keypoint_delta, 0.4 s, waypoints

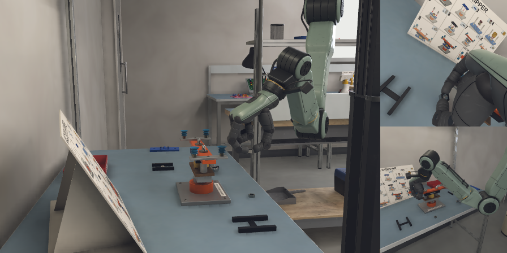R 150 231 942, 0 100 0, -98 0 -18, 4, tips 22 39 128, 25 69 131, 8 54 76, -13 51 67. Base. Camera 389, 0 17 99, 100 1 0

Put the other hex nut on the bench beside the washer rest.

R508595494496500499505500502t501506498i501494497m500500500r500500500 B500500500
